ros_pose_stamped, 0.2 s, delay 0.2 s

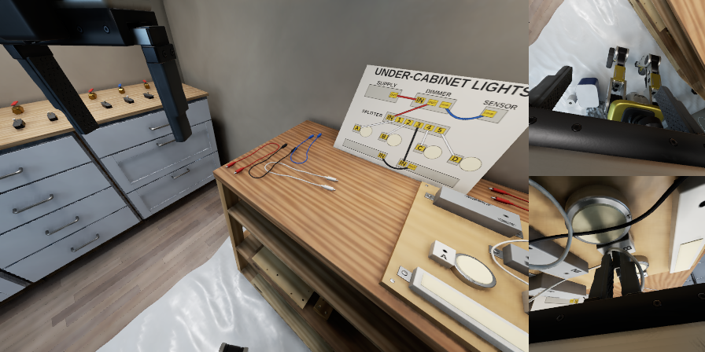R 267 -461 57, 41 40 -82, -71 71 -1, 11. L 285 189 313, 0 0 -100, 0 -100 0, 110. Base. Head 8 41. Camera 123 14 400, 75 11 -66, 15 -99 0
right_pose: {position: {x: 0.2672, y: -0.4606, z: 0.0567}, orientation: {x: -0.366, y: 0.880, z: 0.112, w: 0.282}}
right_gripper: {position: 0.0106}
left_pose: {position: {x: 0.2847, y: 0.1888, z: 0.3134}, orientation: {x: 1.000, y: 0.001, z: 0.001, w: 0.001}}
left_gripper: {position: 0.1100}
base: {forward: 0.0000, left: 0.0000, turn_left: 0.000}
head: {pan: 0.148, tilt: 0.717}

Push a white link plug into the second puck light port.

right_pose: {position: {x: 0.2666, y: -0.4609, z: 0.0568}, orientation: {x: -0.365, y: 0.882, z: 0.114, w: 0.273}}
right_gripper: {position: 0.0256}
left_pose: {position: {x: 0.2852, y: 0.1875, z: 0.3138}, orientation: {x: 1.000, y: 0.001, z: 0.001, w: 0.000}}
